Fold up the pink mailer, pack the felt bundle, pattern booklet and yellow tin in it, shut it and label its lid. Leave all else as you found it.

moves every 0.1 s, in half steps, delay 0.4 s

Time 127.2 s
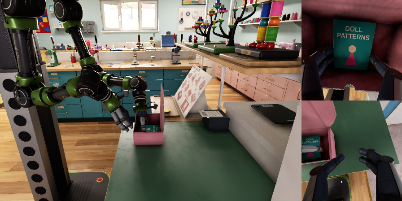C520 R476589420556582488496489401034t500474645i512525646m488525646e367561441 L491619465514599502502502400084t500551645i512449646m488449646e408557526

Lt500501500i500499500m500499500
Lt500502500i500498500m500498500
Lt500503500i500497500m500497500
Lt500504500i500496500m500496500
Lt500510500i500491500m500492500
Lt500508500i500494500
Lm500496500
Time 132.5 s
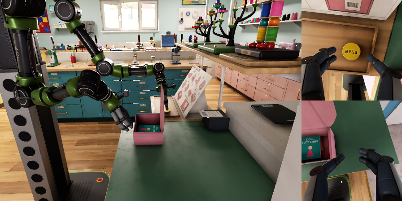C520 R476589420556582488496489401034t500474645i512525646m488525646e367561441 L523613530517599502505502400075t500546646i512454647m488455647e425551545

hold
hold
hold
Lt500496500i500504500m500504500
Lt500488500i500512500m500512500
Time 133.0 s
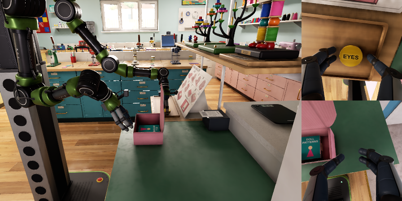C520 R476588420556582488496489401034t500474645i512525646m488525646e367561441 L523621530509600502505501400075t500547646i512454647m488455647e433546545

hold
Lt500488500i500512500m500512500
L496506500t500495500i500505500m500510500
Lt500495500i500505500m500505500
Lt500495500m500505500
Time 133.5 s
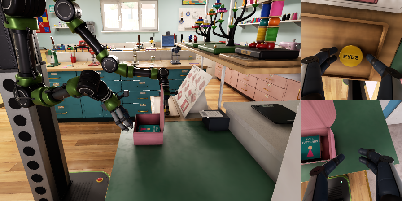C520 R476589420556582488496489401034t500474645i512525646m488525646e367561441 L524621530508600502505501400066t500543646i512460647m488458646e434546545

Lm500505500
Lt500499500i500501500
hold
Lt500497499i500503499m500501500
Lt500492499i500506499m500504500
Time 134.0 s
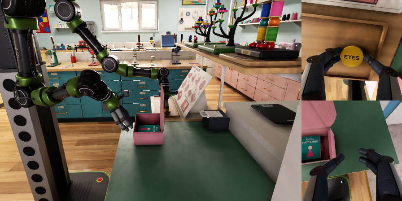C520 R476589420556582488496489401034t500474645i512525646m488525646e367561441 L524621530508600502505501400052t500536646i512468647m488465646e434546545

Lt500488498i500509498m500507499
Lt500488498i500509498m500508499
Li500510498m500509499
Li500511498
L496504500
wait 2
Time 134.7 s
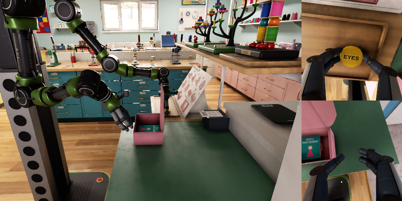C520 R476589420556582488496489401034t500474645i512525646m488525646e367561441 L524621530508600502505501400048t500534645i512469647m488467646e434546545

L496484500500500496500
L494462499501500489500
L489426499502500479500
L478402500502500470500
L445408499500502473500
L404430498499502484500
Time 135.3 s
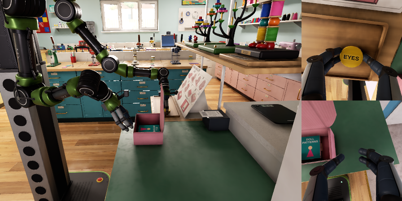C520 R476589420556582488496489401034t500474645i512525646m488525646e367561441 L523620530509600502505502400048t500533645i512469647m488468646e433546545

L354454495
L315468493497502501500
L301476486498504504500
L312482476
L362486459
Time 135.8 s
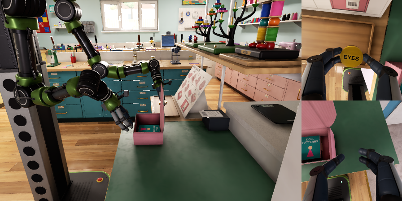C520 R476589420556582488496489401034t500474645i512525646m488525646e367561441 L515605529524597502504501400047t500533645i512469647m488468646e417555544

L415492437499502502500
L462494398
L486498360
L498498333
L502498319
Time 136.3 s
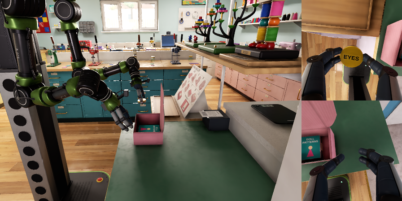C520 R476588420556582488496489401034t500474645i512525646m488525646e367561441 L482601525523597501503500400047t500533645i512469647m488468646e385563544

L508498320
L518496327
L535498343
L546498362497500496500
L542498400
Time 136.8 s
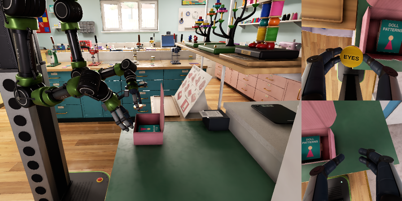C520 R477589420556582488496489401034t500474645i512525646m488525646e367561441 L480601497523597501502501400047t500533645i512469647m488468646e385563542

L528498436
hold
hold
L500498500
L499498502
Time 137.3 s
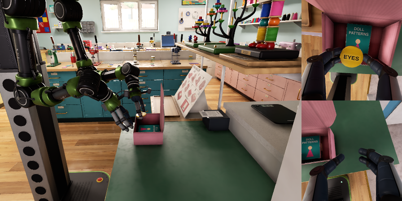C520 R477589420556582488496489401034t500474645i512525646m488525646e367561441 L487601469523597501502501400047t500533645i512469647m488468646e399560532

hold
hold
L518518496502500510500
L536540491503500520500
L536564491503500521500
L523576494
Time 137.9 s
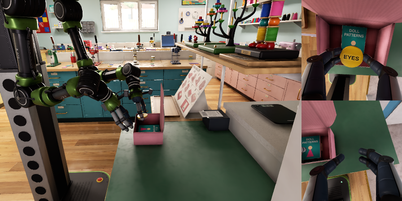C520 R476589420556582488496489401034t500474645i512525646m488525646e367561441 L488600467524597500502500400047t500533645i512469647m488468646e402559530

L507570499
L499554502
L496532503
hold
hold
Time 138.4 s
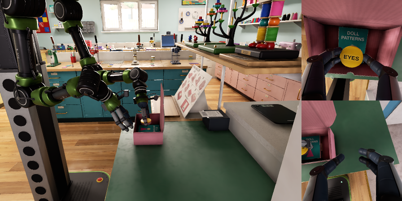C520 R477589420556582488496489401034t500474645i512525646m488525646e367561441 L493609465514599502502502400047t500533645i512469647m488468646e410556526

hold
hold
Lt500495499i500505499m500504499
Lt500499500i500501500m500501500
L499500502500500500500t500502500i500498500m500498500
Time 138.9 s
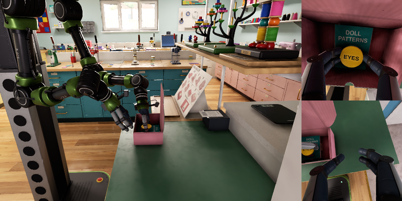C520 R476589420556582488496489401034t500474645i512525646m488525646e367561441 L493616465514599502502501400047t500533645i512469647m488468646e410556526

Lt500503500i500497500m500497500
Lt500503500i500496500m500495500
Lt500508500i500491500m500491500
L497500501t500508501i500490500m500488501
Lm500488501
Lt500503500m500490500
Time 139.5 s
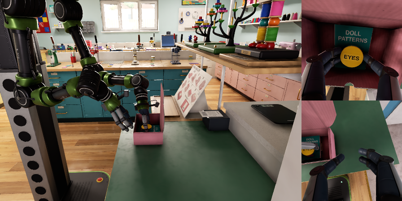C520 R476589420556582488496489401034t500474645i512525646m488525646e367561441 L493616465514599502502502400051t500536645i512467647m488467646e410556526

Lm500492500
Lm500495500
Lm500502500
Lm500505500
hold
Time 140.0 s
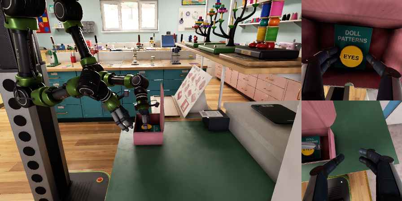C520 R476589420556582488496489401034t500474645i512525646m488525646e367561441 L493616465514599502502502400070t500544646i512457647m488456647e410556526

hold
Lm500502500
hold
L499484502m500502500
L499460502
L487430507499500493500m500502500
L469408518497500483500m500501500
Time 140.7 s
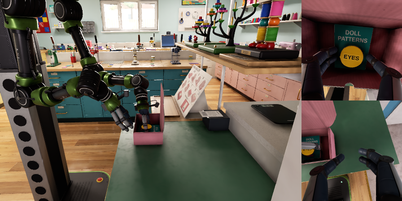C520 R476589420556582488496489401034t500474645i512525646m488525646e367561441 L493616465514599502502502400071t500545645i512457647m488455647e410556526

L453410539497500479500
L455432567
L465460599498500490500
L479480630
L487490648
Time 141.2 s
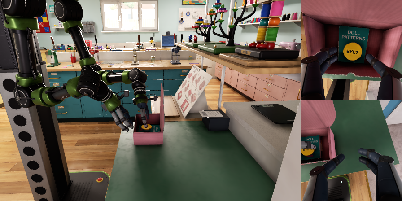C520 R477589420556582489496489401034t500474645i512525646m488525646e367561441 L491606467518598501502501400070t500545645i512457647m488457647e407557527

L495494655
L501496653
L505498649
L510500644
L515500642
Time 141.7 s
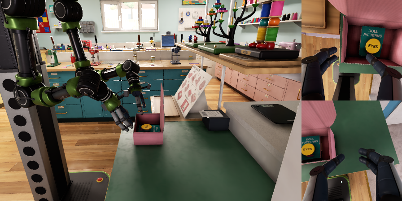C520 R476589420556582489496489401034t500474645i512525646m488525646e367561441 L485599488524597500502499400070t500545645i512457647m488457647e394562537

L507498645496502495500
L486498655483504485500
L465496662472506477500
L450496665464508470500
L453494637467508472500
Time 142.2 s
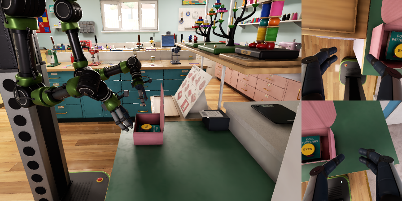C520 R476589420556582488496489401034t500474645i512525646m488525646e367561441 L487599517524597500502499400070t500545645i512457647m488457647e389563543

L468496589479504480500
hold
hold
hold
hold
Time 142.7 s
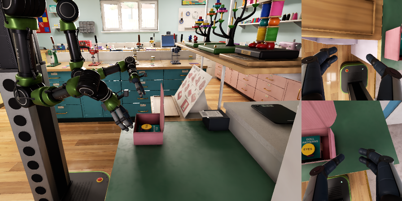C520 R476588420556582488496489401034t500474645i512525646m488525646e367561441 L481598546538590480496480402070t500545645i512457647m488457647e381563545

L497498501
B500496499
B501484497
B502468495
B503455493
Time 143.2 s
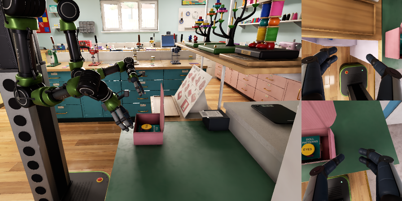C520 R477589420556582488496489401034t500474645i512525646m488525646e367561441 L481598549541589478495478403070t500545645i512457647m488457647e380563544

B504450492
B504455493
B502468495
B501485498
hold
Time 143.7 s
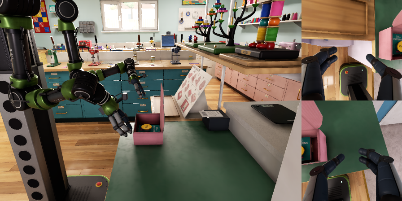C520 R477588405556582487494488401034t500474645i512525646m488525646e368561430 L483598535540589477494478403070t500545645i512457647m488457647e382563534

hold
hold
hold
hold
hold
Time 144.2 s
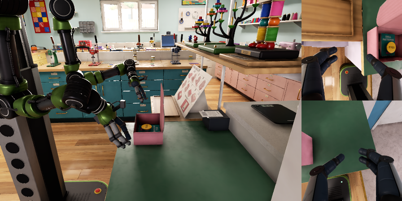C520 R477588392556582487493489401034t500474645i512525646m488525646e368561416 L485598522540589477493478403070t500545645i512457647m488457647e385563519

hold
hold
hold
hold
hold
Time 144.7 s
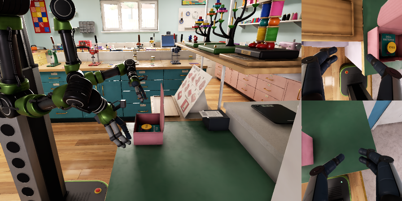C520 R477589392556582487493489401034t500474645i512525646m488525646e368561416 L485598521540589477492478403070t500545645i512457647m488457647e385563520

hold
hold
R498490499e500492500 L498490499e500492500
R497476501e500478500 L497476501e500478500
R497458501e500462500 L497458501e500460500
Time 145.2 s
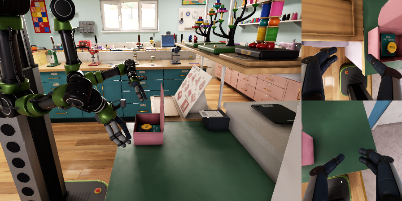C520 R477589393556582487493489401034t500474645i512525646m488525646e368561416 L485598522540589477492478403070t500545645i512457647m488457647e385563519

R497442501e503450499 L497442501e502450501
R498434499e503446499 L498434499e502444501
R498432499e504444497 L498432499e502444501
R498436499e503444499 L498438499e502444501
R498442499e500444500 L498442499e500444500
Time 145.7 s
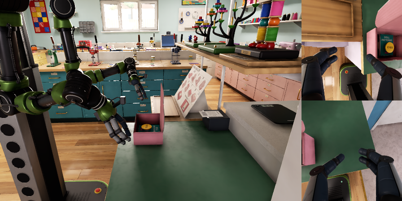C520 R477585392556582487493489401034t500474645i512525646m488525646e368559416 L485594522540589477492478403070t500545645i512457647m488457647e385561519

R498444499e500444500 L498444499e500444500
R498446499e500444500 L498444499e500444500
R497444501e500444500 L497444501e500444500
R497448501e500444500 L497448501e500444500
R497458501e497444501 L497458501e498444499
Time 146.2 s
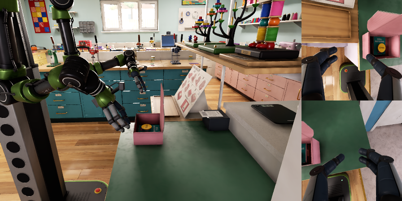C520 R477572392556582487493489401034t500474645i512525646m488525646e369548416 L485582522540589477492478403070t500545645i512457647m488457647e385550520

R498474499 L498474499
hold
hold
hold
R527480531495478493500 L497526471503500495500t500496500i500504500m500504500
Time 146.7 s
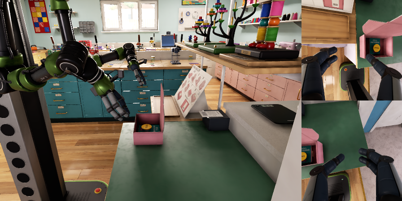C520 R477563392556582487493489401034t500474645i512525646m488525646e368537416 L485572522540589477492478403070t500545645i512457647m488457647e385539520

R555466564490454484500t500504499i500498500m500497500 L496558442505498491500t500488500i500512500m500512500
R576454593487434478500t500502500m500498500 L493586416505498487500t500488500m500512500
R583456603485426477500t500504499i500497499m500497499 L495594408505498485500t500488500i500512500m500512500
R579460605485424477500t500499500i500501500m500501500 L494598405505498485500t500488500i500512500m500512500
R575464608485422477500t500500501i500500501m500500501 L494598405505498485500t500494499i500505499m500505499
R570470610486422475500t500499501m500501501 L494598405505498485500t500498500i500503500m500502500
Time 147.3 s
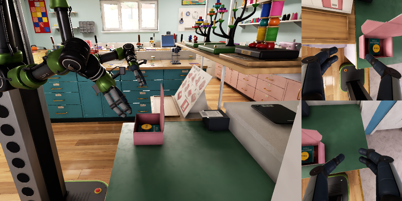C520 R481560396559580490501487401033t500474645i512524646m488524646e370535415 L485574519541588478492479403064t500541645i512460647m488460647e382536519

R565474611486422475500 L493594409505498485500t500497499i500503499m500503499
R557482612486424475500 L493568434t500488497i500510498m500510498
R551486611483424476500 L495540462t500498500i500502500m500501500
R545492615473432477500 Lt500492498i500507499m500506499
R539496617459442479500 L497504496t500504502i500498501m500498501
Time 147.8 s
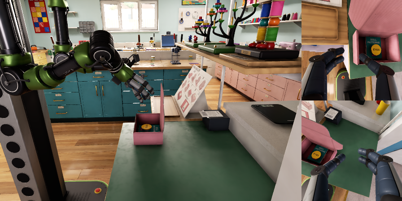C520 R497552417570570515546473415030t500476646i512523647m488523647e386536409 L485593500550585482492483402036t500527645i512474646m488474646e374536518

R535504621446452479500
R530510623437458479500 Li500497501
R524514620436462481500
R518516610440466481500
R511514584454476485500
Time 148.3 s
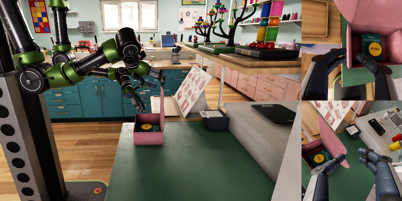C520 R507550439567563539573453451030t500476646i512523647m488523647e402535409 L484602492554583484492486401022t500520644i512480646m488480645e372536519

R506510555471484490500
R503504526485492495500
hold
hold
hold
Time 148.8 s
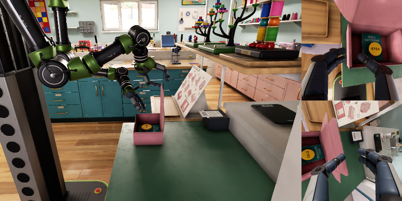C520 R513553462566569529573432494030t500476646i512523647m488523647e412532418 L484602492554583483492485401029t500524645i512478647m488478646e372536519

L498498499
hold
R497502501 L498500499
R496522503 L499514497
R495546504501498498500 L501530498
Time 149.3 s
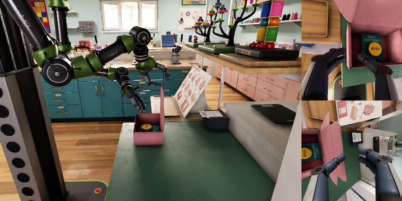C520 R513554465567569527572430501030t500476646i512523647m488523647e413532420 L484602492554583483492485401029t500524645i512477647m488478646e372536519

R495556504 L503544499
R496554503 L503550499
R497542501 L503552499500498500500
R497530501 L504548497
R496518500 L501534498
L501518498
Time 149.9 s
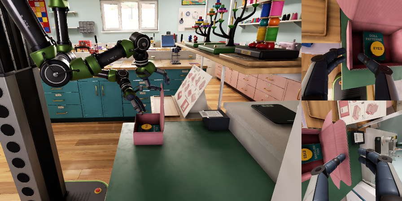C520 R513560466567569528571430501030t500476646i512523647m488523647e411532419 L485607492554583483492485401029t500524645i512477647m488478646e374536519

R496502498 L500506500
hold
hold
hold
Rt500505500i500495500m500495500 Lt500496500i500504500m500503500
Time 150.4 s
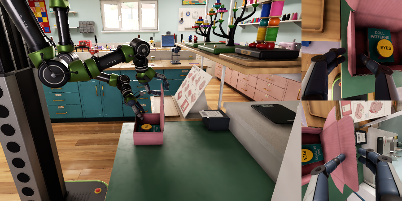C520 R513565466567569528571430501030t500476646i512523647m488523647e410533419 L486614492554583484493485401029t500524645i512477647m488478646e377536519

Ri500494500m500494500 Lt500495500i500505500m500504500
Rt500506500i500494500 Li500505500
Rt500506500i500494500m500494500 Lt500495500i500505500m500504500
Rt500506500i500494500m500494500 Lt500495500i500505500m500504500
Rt500506500i500494500m500494500 Lt500495500i500505500
Rt500506500i500494500m500494500 Lt500495500i500505500m500504500
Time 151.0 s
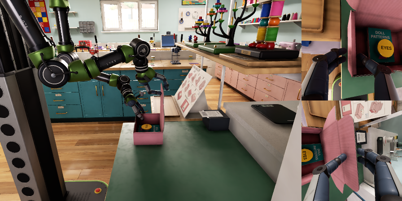C520 R513565466567569528571430501022t500480646i512519647m488519647e410533419 L486615492554583484493485401022t500520645i512481647m488480646e378536519

Rt500501499i500498499m500494499 Lt500495500i500505500m500504500
Rt500500499m500494500 Lt500495500i500505500
Rm500494500 Lt500501500i500501500m500504501
Rm500495500 Li500500499m500504500
Rt500511496i500492497m500494497 Lt500501499m500502500
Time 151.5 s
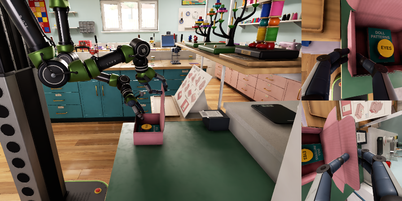C520 R513565466567569528571430501010t500486646i512513648m488512647e410533419 L486615492554583484493485401010t500514645i512487647m488485646e378536519

Rt500520491i500485494m500488493 Lt500488495i500509496m500505497
Rt500527486i500479491m500483490 Lt500478490i500517493m500512494
Rt500524487m500483490 Lt500472485i500522490m500517491
Ri500481491m500483490 Lm500517492
Lt500475486
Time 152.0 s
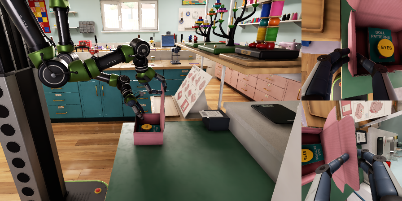C520 R513565466567569528571430501005t500486645i512511646m488506647e410533419 L486614492554583484493485401009t500514646i512488647m488489647e377536519

Rm500483490
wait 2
R500500500500500482500 L496504500
R501502498499500466500 L496510500
R498506499500500451500
R498506499500500446500 L496508500
R498508499500500442500
